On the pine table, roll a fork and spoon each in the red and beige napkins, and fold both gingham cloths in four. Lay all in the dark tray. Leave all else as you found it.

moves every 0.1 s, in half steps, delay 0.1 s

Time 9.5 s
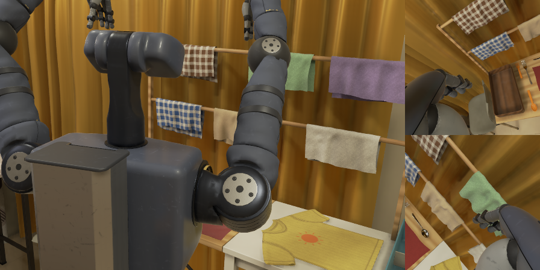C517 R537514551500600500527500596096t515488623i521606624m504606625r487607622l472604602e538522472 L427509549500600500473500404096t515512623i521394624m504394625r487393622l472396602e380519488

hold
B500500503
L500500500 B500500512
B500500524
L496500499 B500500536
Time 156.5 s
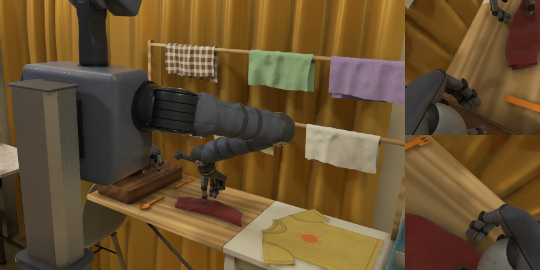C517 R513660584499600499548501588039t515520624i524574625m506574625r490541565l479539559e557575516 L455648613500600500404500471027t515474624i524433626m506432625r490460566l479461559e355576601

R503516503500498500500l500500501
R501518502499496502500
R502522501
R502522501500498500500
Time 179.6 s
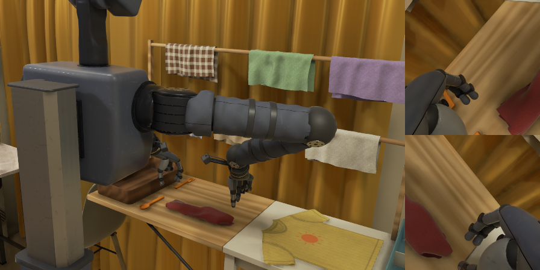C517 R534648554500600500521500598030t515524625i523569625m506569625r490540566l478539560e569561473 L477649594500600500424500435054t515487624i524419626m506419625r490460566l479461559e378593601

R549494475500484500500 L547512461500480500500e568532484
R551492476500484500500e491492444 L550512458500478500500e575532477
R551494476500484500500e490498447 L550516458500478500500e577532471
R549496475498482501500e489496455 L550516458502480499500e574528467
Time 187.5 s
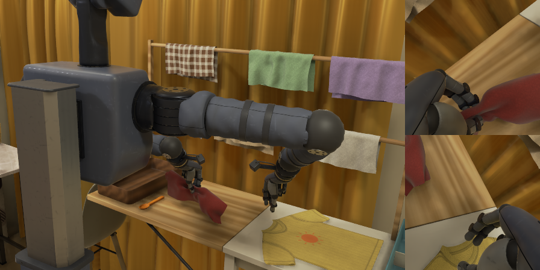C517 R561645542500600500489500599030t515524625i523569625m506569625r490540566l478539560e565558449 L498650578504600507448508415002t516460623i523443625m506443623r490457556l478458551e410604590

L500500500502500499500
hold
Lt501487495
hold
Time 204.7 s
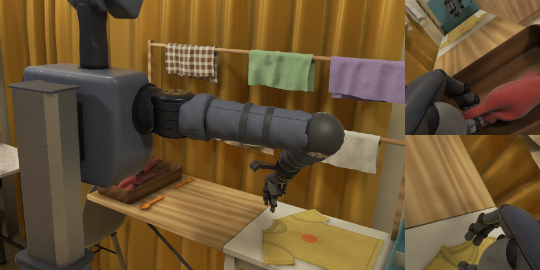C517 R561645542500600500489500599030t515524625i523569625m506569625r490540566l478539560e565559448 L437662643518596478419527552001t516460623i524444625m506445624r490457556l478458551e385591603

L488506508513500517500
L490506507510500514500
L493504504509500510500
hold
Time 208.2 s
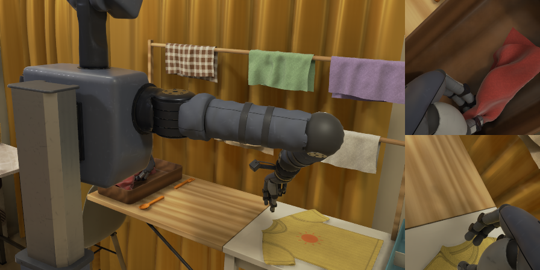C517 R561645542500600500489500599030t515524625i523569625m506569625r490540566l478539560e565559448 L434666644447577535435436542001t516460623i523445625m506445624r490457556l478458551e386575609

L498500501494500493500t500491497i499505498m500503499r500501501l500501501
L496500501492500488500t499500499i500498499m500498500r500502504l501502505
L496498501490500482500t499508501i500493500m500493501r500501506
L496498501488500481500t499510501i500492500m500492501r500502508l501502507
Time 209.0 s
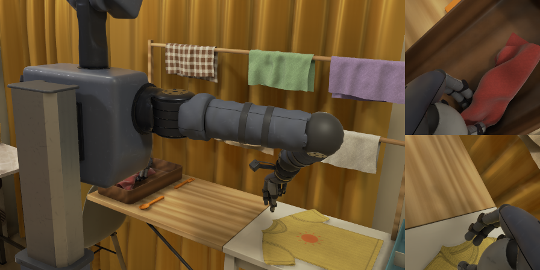C517 R561645542500600500489500599030t515524625i523569625m506569625r490540566l478539560e565559448 L434667644462589524425455549022t515471624i523434625m506435625r490460565l479461559e378578607

L500500500492500486500i501494500e489502497
L500502500492500488500i501496500m500499500
L500500500493500490500i501496500
L500500500496500493500
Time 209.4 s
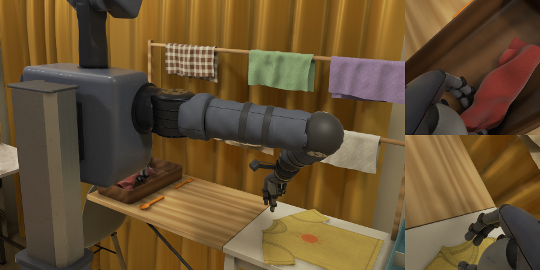C517 R561645542500600500489500599030t515524625i523569625m506569625r490540566l478539560e565559448 L435666644472594518421466551039t515480624i524427625m506426625r490460566l478461560e376579607

L500500500496500495500
hold
Li500501500
hold
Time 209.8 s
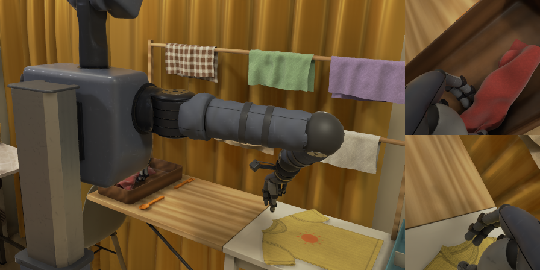C517 R561645542500600500489500599030t515524625i523569625m506569625r490540566l478539560e565559448 L435667644476596515420471552040t515480624i524425625m506426625r490460566l478461560e375580606

hold
L500496500
L500492500499500498500i500501500
L500488500
L502482499499500496500
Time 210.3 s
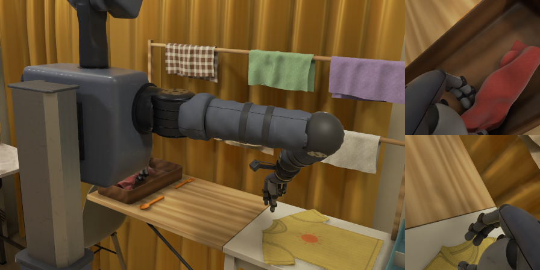C517 R561645542500600500489500599030t515524625i523569625m506569625r490540566l478539560e565559448 L435666644476596515419472552039t515480624i524426625m506426625r490460566l478461560e374579606

L502478499496500495500
L499476498496500495500
L502474499497500497500
L504472499497500497500
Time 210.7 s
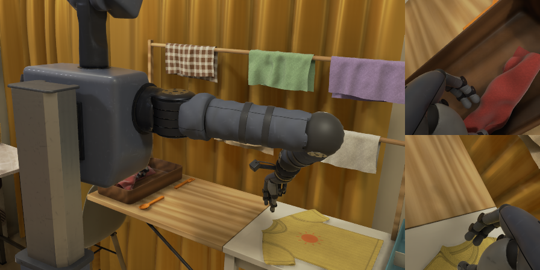C517 R561645542500600500489500599030t515524625i523569625m506569625r490540566l478539560e565559448 L435661644479597513419475553039t515480624i524426625m506426625r490460566l478461560e372578606

L503474497496500495500
L501476498496500495500
L505476494496496495500
L509474487496492495500
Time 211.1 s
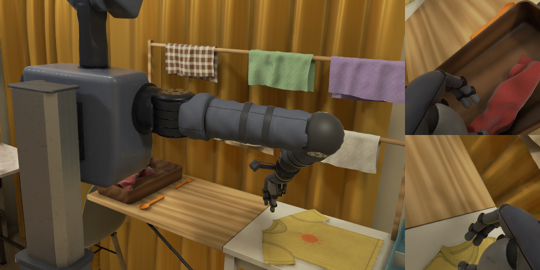C517 R561645542500600500489500599030t515524625i523569625m506569625r490540566l478539560e565559448 L436655643483598511418480553039t515480624i524426625m506426625r490460566l479461560e370576606

L511472480496486495500
L515472473496482495500e472480496
L519472467498478494500
L518470463498474494500
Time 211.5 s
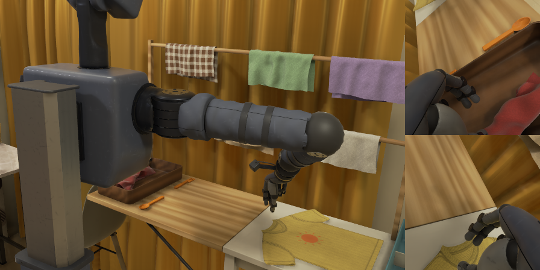C517 R561645542500600500489500599030t515524625i523569625m506569625r490540566l478539560e565559448 L439649638486599507411484543039t515480624i524426625m506426625r490460566l478461560e365573606

L518472461496474493500
L518474463496476493500
L517478468498478494500
L514480471499480496500
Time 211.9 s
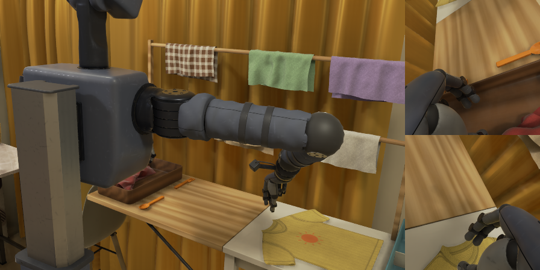C517 R561645542500600500489500599030t515524625i523569625m506569625r490540566l478539560e565559448 L443643630490599502404489526039t515480624i524426625m506426625r490460566l478461560e359570605

L512486478499484496500
L507492488499490498500
L502496493
hold
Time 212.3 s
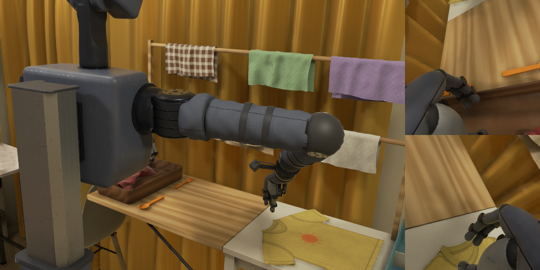C517 R561645542500600500489500599030t515524625i523569625m506569625r490540566l478539560e565559448 L446640625491600501402491516039t515480624i524426625m506426625r490460566l479461560e356568604

hold
hold
R500498500501500502500t500498500i501502500m500502500 L500500500500498500500t500498500i500501500m500501500
R500498500499502502500 L502498499498496501500t501493499i499504499m500503499r500500499l500500498
R502496501499504504500 L504496501496494499500t500498500i500501500m500501500r500500499l501500500
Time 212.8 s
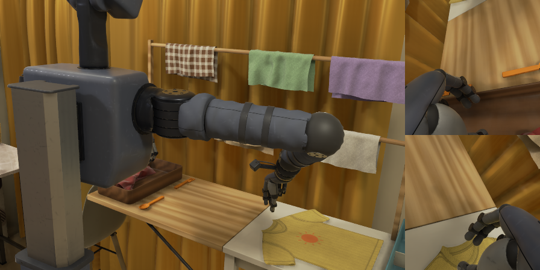C517 R561645542499600500490499599031t515524625i524570625m506570625r490540566l478539560e565559448 L446640625491600501401491515038t515479624i524427625m506426625r490460566l478461560e356568604

R503494503500504506500i500501500 L504496501494492500500t500492499i499504500m500504499r500500498l501500498
R503492503500504506500 L506496498492490500500t500499500i500500501m500501500r500500501l500500501
R503492503500506508500 L508492498492488500500t500493499i500504500m500504500r500500499l500499499e505492503
R505490503499508511500 L508490500490484501500t500505501i500499500m500499501r500500501l500500501e505492503
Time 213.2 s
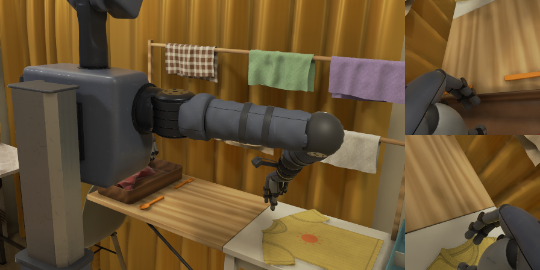C517 R562644543495600500493499600034t515523625i524571625m506571625r490540566l478539560e565559448 L447639625491600495401492508029t515473624i523430625m506429624r490460565l479461559e356568604

R505490503499508511500 L508490500487482500500t500505501e505496503
R506488505500508513500 L508490500487480500500e502498501
R506486507500510515500 L510488499487480500500e502498501
R506484507500510515500 L510486499487478498500e502498501
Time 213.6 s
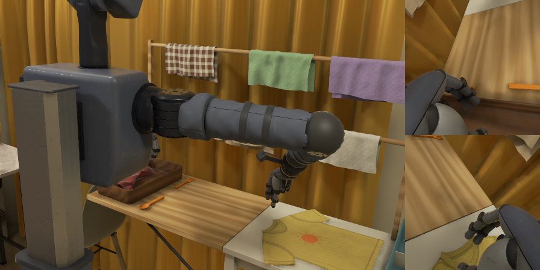C517 R563641544485599500500500600034t515523625i524571625m506571625r490540566l478539560e565559448 L449637624493599485400492495034t515477624i523429625m506429625r490460566l479461559e357567604

R506486507499512517500 L510486499484476496500e498494501
R506486507501512516500 L512486498484476496500
R508484506501512516500 L512488498484476496500
R508482506501514516500 L511486497484474494500
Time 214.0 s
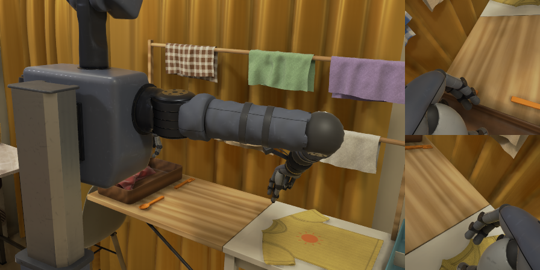C517 R564638545473596502509500600034t515523625i524571625m506571625r490540566l478539560e565559449 L452634624499596472403493478034t515478624i523429625m506429625r490460566l479461560e357566605

R508484506503514518500 L511486497483474493500
R508484506503514518500 L511486497483474493500
R506484507503514518500 L512486498485474492500
R509484508503514516500 L512486498485474492500
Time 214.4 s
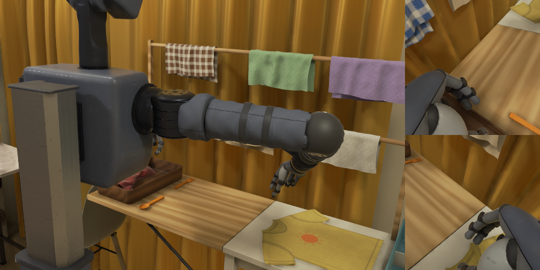C517 R565634547461592508519500598034t515523625i524571625m506571625r490540566l478539560e565559448 L455630623511592461409494460034t515478624i523429625m506429625r490460566l479461560e356566604

R509484508503514516500 L511488497485476492500
R506484507505514515500 L511488497487476491500
R508486506505514515500 L511488497489476491500
R508486506505514515500 L512486498489478491500
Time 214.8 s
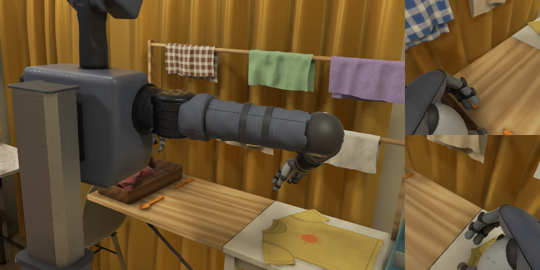C517 R566630549451586515530500595034t515523625i524571625m506571625r490540566l478539560e564559448 L458627622525586455418494444034t515478624i523429625m506429625r490460566l479461560e354566603

R507486508506514513500 L512488498489478491500e493490498
R507486508505516511500 L512490498491478490500
R507486510506516513500 L513488500491478490500
R505486511506518513500 L515488502490476488500
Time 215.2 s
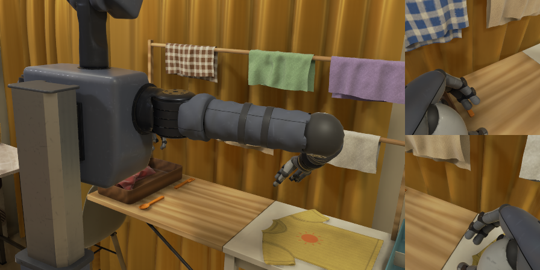C517 R568627551445580524541500591034t515523625i524571625m506571625r490540566l478539560e564559447 L462625621539580454428495431034t515478624i523429625m506429625r490460566l479461560e352564603

R507486515506520513500 L518488503492474488500
R505484517508522514500 L520488504492474488500
R506484519508522514500 L525486505492474486500
R506484519508524512500 L526486505492474486500
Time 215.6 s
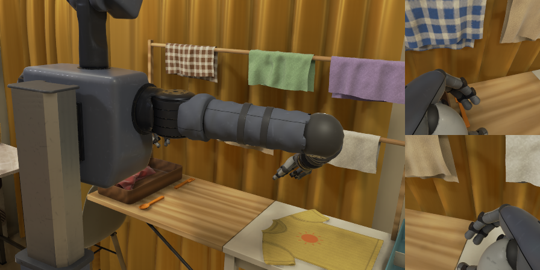C517 R569623555442572538554500584034t515523625i524571625m506571625r490540566l478539560e564559446 L466621623554573458442496418034t515478624i523429625m506429625r490460566l479461560e352563603

R504482522510526512500 L526486505493472485500
R504482522512526513500 L525486507493472485500
R504484522512526511500 L524486510495472483500
R503486522509526510500 L526486511495472485500
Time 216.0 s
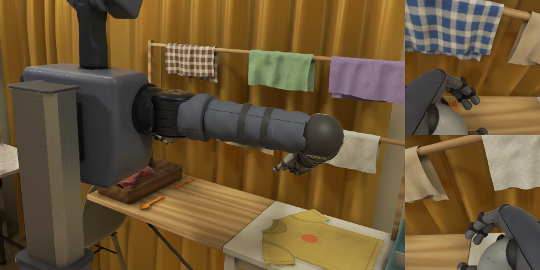C517 R571619560444563554570500572034t515523625i524571625m506571625r490540566l478539560e563559445 L473618624570564467460497409034t515478624i523429625m506429625r490460566l479461560e352570602

R503484524511524509500 L526486509496472487500
R498484521511518509500e505494509 L521488506498480488500
R498492513506514507500e506482513 L514494506499486490500e505518496
R500492508505512503500 L512494505500488492500e510522497
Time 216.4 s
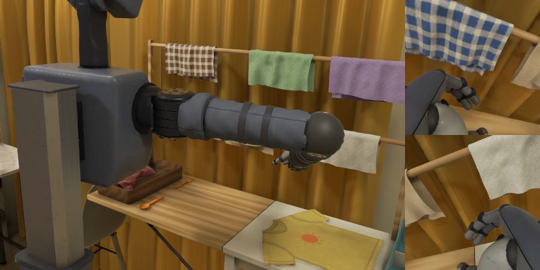C517 R571616565449555567580500560034t515523625i524571625m506571625r490540566l478539560e564559446 L478615626580556479476498403034t515478624i523429625m506429625r490460566l479461560e354581600

R507492508505512503500 L511496503500490494500
R503494510506512505500 L513494502500488494500
R500494515506516505500 L518490505500484492500
R501490518507520504500e506498513 L521490506499482490500
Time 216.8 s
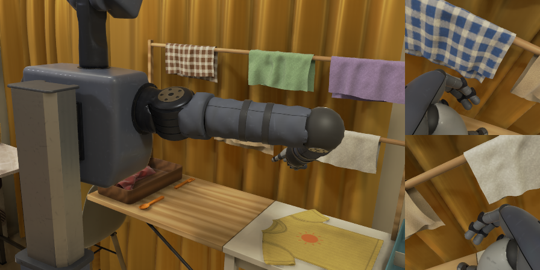C517 R572614568455550574585500552034t515523625i524571625m506571625r490540566l478539560e565557448 L481613628585551487485499401034t515478624i523429625m506429625r490460566l479461560e357587599

R501490518509518503500e503506511 L519492507501482489500e516524497
R500492515507516504500 L516492506501484489500e522532491
R499490511507514504500 L516492504500486492500
R500492508507510502500 L511498503501490496500
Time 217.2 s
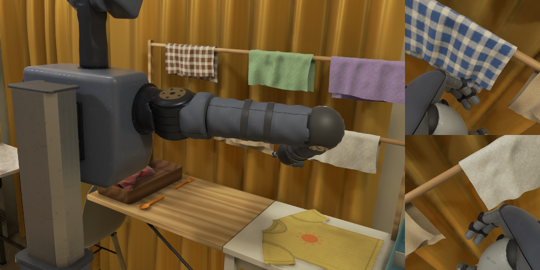C517 R572612572464545582592500540034t515523625i524571625m506571625r490540566l478539560e566557451 L486611629590544497498499400034t515478624i523429625m506429625r490460566l479461560e362594598

R500496506502506501500 L507496502501494496500
R499498504 L504498501
hold
R500500500502500499500
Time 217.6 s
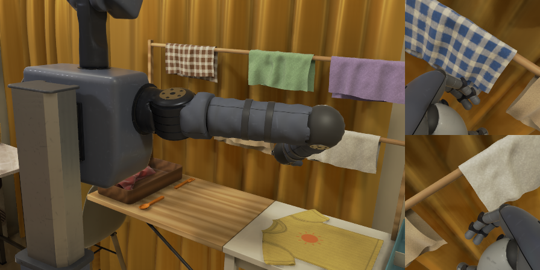C517 R572611573467543584593500536034t515523625i524571625m506571625r490540566l478539560e566556453 L487611630591542501502500400034t515478624i523429625m506429625r490460566l479461560e364597597

L500500500
hold
hold
R497500505502502499500e501508504 L506502498504498499500e500502500
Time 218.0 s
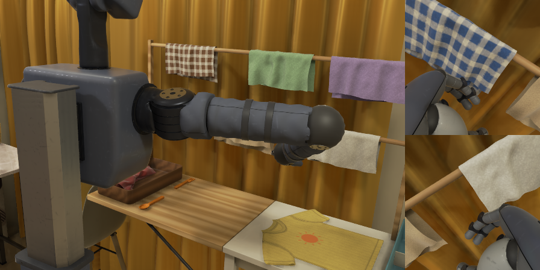C517 R572611573467542584593500536034t515523625i524571625m506571625r490540566l478539560e566556453 L487611630591542501502500400034t515478624i523429625m506429625r490460566l479461560e365597597

R493500512505504496500e503510511 L514502498507496496500e515518493
R489504520510504493500e506508525 L524504497510496493500
R486504529514504492500e510510539 L532508496514494490500e517524493
R484506536515504489500 L539508499515494489500e542544479
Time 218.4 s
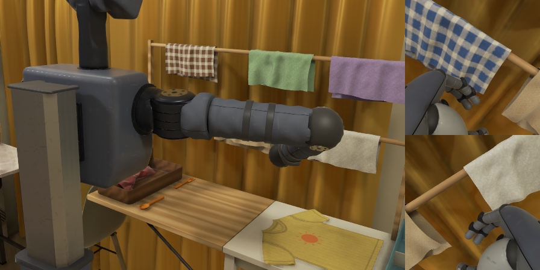C517 R571611577471538588594494534034t515523625i524571625m506571625r490540566l478539560e567558456 L491611630592538506504506400034t515478624i523429625m506429625r490460566l479461560e368601595

R482506539517506488500 L544508499517494488500e548558467
R482506539517506488500 L544512499517494488500
R484504538515504489500 L542508500516496491500
R490504535512502492500 L536508502510498493500
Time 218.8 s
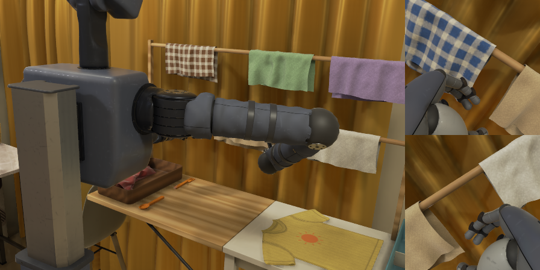C517 R567612585477529593594482529034t515523625i524571625m506571625r490540566l478539560e569561468 L501613630595529514509518402034t515478624i523429625m506429625r490460566l479461560e378610590

R495502531507502496500 L528506504507498494500
R501500525503502497500 L523504508
R506500521 L520502511502500499500
R508500520 L517502514
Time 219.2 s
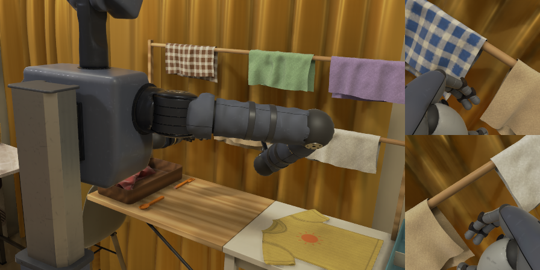C517 R567612592479525594594477527034t515523625i524571625m506571625r490540566l478539560e569564477 L507614631595525516511522403034t515478624i523429625m506429625r490460566l479461560e385615587

R508500520 L515502516e519494507
R508500519 L515502514e517492507
R507500517 L514502511
R506500513 L509502508
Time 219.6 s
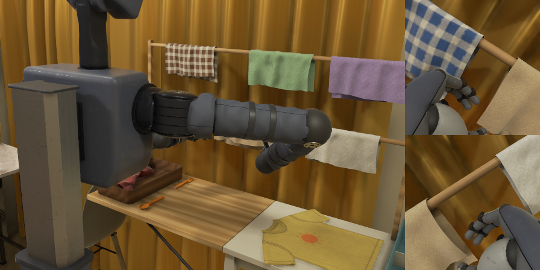C517 R569613596479525594594478527034t515523625i524571625m506571625r490540566l478539560e569564481 L511615635595525516510523403034t515478624i523429625m506429625r490460566l479461560e389614588

R504500507 L506498507
hold
hold
R500500500
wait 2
R498498501 L502500499
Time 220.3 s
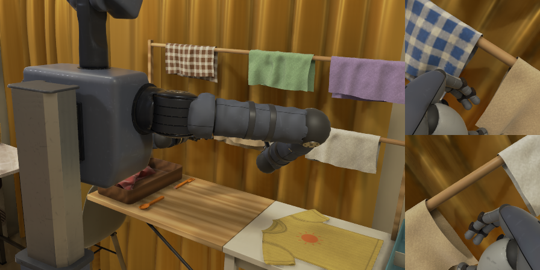C517 R570613598479525594594477527034t515523625i524571625m506571625r490540566l478539560e569564482 L512614636595525516510523403034t515478624i523429625m506429625r490460566l479461560e391613588

R497496503
R495494506 L505498496
R493494506 L507496494
R492494507 L507498494
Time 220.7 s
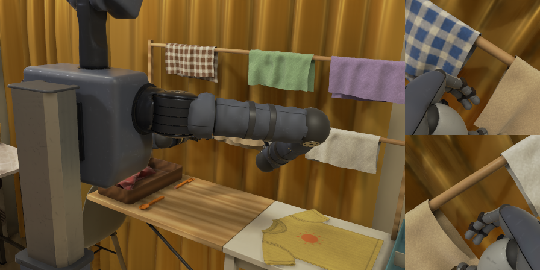C517 R569612599479525594594477527034t515523625i524571625m506571625r490540566l478539560e569564483 L513614635595525516510523403034t515478624i523429625m506429625r490460566l479461560e392613588

R492494507 L507498496
R492494507 L509498495
R490496507 L508498493
R488498508 L508500493
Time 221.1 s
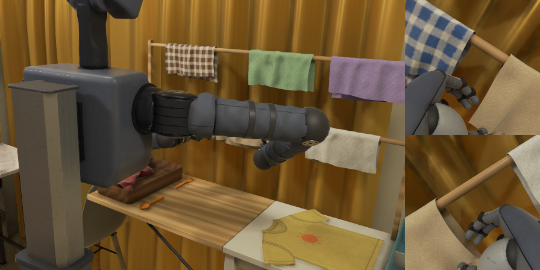C517 R567611600479525594594477527034t515523625i524571625m506571625r490540566l478539560e569564484 L515614634595525516510523403034t515478624i523429625m506429625r490460566l479461560e393614588

R487500506 L510502493
R486502508e498498515 L510502493
R484504509e498500515 L510502493
R486504508e498500515 L510502493
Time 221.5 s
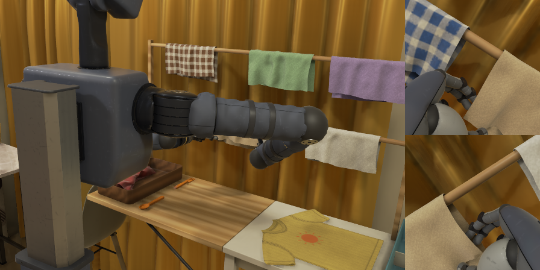C517 R564611602479525594594477527034t515523625i524571625m506571625r490540566l478539560e569564486 L517614632595525516510523403034t515478624i523429625m506429625r490460566l479461560e396614587

R483506507 L510502491
R486504508 L510500491
R488504508 L508502493
R491502505 L505502496
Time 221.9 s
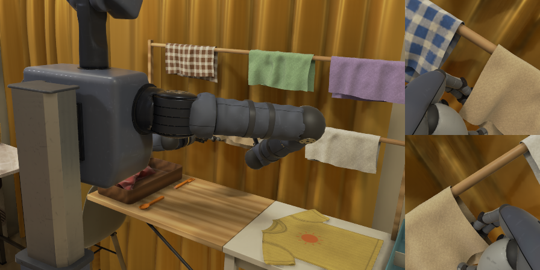C517 R561612604479525594594477527034t515523625i524571625m506571625r490540566l478539560e568564490 L519615631595525516510523403034t515478624i523429625m506429625r490460566l479461560e398615586

R494502502 L503500497
R496500501 Le503496503
hold
hold
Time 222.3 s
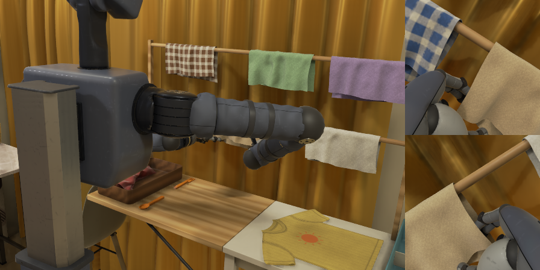C517 R560612604479525594594477527034t515523625i524571625m506571625r490540566l478539560e568565491 L520615630595525516510523403034t515478624i523429625m506429625r490460566l479461560e399615586

hold
R502500499t500506500i500496500m500496500 Lt500494500i500505500m500505500
L498500501
R503502497t500506500i500496500m500496500 L497500503i500505500m500505500
R503504497t500505500i500496500m500496500 L497502503t500495500i500505500m500505500
